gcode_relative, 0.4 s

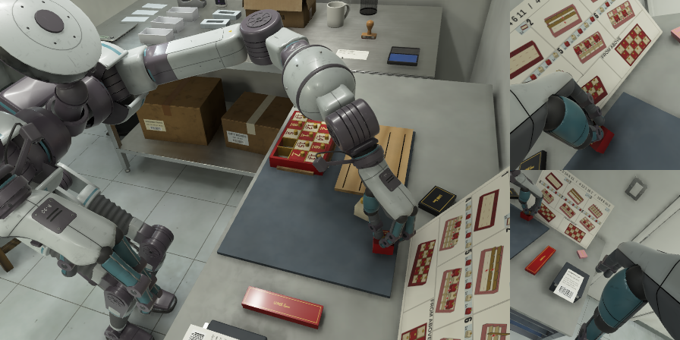R 591 -416 283, -1 0 -100, 100 0 -1, 119, tips 21 -14 152, 30 130 154, 6 130 155. L 943 -31 65, -1 0 -100, -91 42 1, 0, tips 22 -48 153, 33 -67 154, 9 -68 154. Base. Camera 957 -644 765, -33 69 -65, 93 36 -9

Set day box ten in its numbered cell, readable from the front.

T2 G91 G1 X-14.9 Y13.9 Z45.8 A-0.3 B-0.2 C4.2 S0.0
